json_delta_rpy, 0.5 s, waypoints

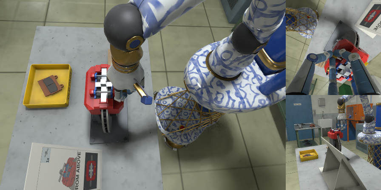R 510 74 281, -1 0 -100, 98 -21 -1, 6, tips 0 -9 146, 10 3 145, -11 3 145. Base. Camera 570 286 754, -21 -36 -91, -95 28 11

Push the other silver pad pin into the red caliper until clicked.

{"arm": {"position": {"x": 26.1, "y": -6.7, "z": -0.4}, "rotation": {"roll": 0.0, "pitch": -0.5, "yaw": -0.1}, "grip": 0.20, "thumb": {"thumb_x": 0.0, "thumb_y": 27.8, "thumb_z": -19.5}, "index": {"index_x": -31.9, "index_y": -15.6, "index_z": -28.1}, "middle": {"middle_x": 32.1, "middle_y": -15.4, "middle_z": -27.5}}}
